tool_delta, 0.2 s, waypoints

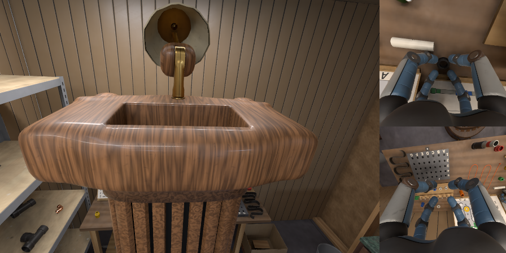R 271 768 1050, 0 100 0, -70 0 71, 46, tips 0 -33 179, 32 0 179, 0 32 179, -32 0 179. L -299 1102 1278, 0 100 -1, -54 -1 -84, 44, tips 0 33 178, 30 0 177, 0 -31 177, -31 0 177. Base. Camera 1127, 2 39 92, 100 -5 0

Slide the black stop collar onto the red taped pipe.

R500500500500500500501t500499500i500500500m500500500r500500500 L499499510501499496495t500496498i493500497m500506498r506500498 B500500500
